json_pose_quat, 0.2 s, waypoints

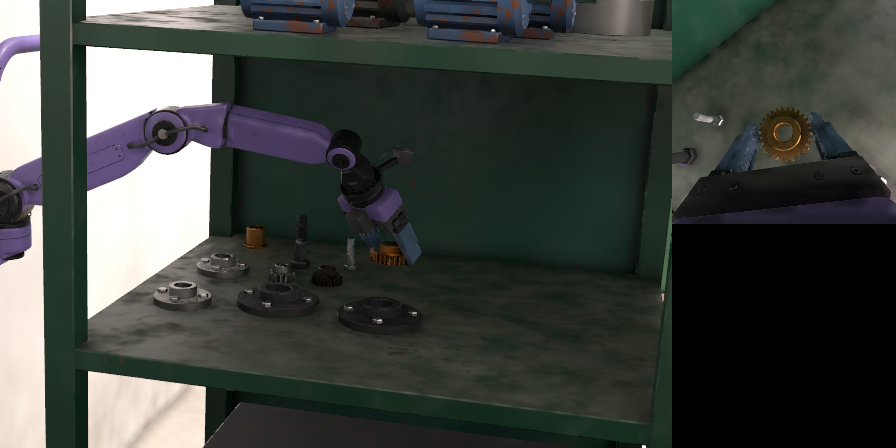R 730 168 1057, 31 51 -80, 85 -53 0, 72. Camera 1018 -1588 1514, -21 95 -23, 97 23 5
{"arm": {"position": [0.730, 0.168, 1.057], "rotation": [0.154, -0.830, -0.461, -0.272], "gripper": 0.072}}

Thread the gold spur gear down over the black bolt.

{"arm": {"position": [0.702, 0.186, 1.079], "rotation": [0.165, -0.805, -0.509, -0.256], "gripper": 0.056}}
